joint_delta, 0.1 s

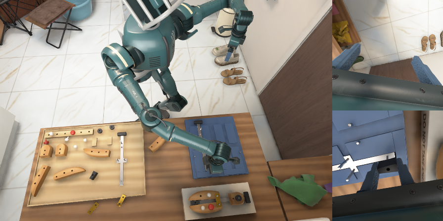R joints 86 15 -89 39 -93 89 -27, 632 -191 833, -2 -2 -100, 78 -63 0, 37. L joints 107 80 -84 128 -73 106 -107, 317 322 981, -1 0 -100, -39 92 0, 110. Torso joints 302. Base. Camera 618 -482 1756, -32 34 -89, 70 71 2

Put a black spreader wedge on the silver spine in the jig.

R499498500496500499498464
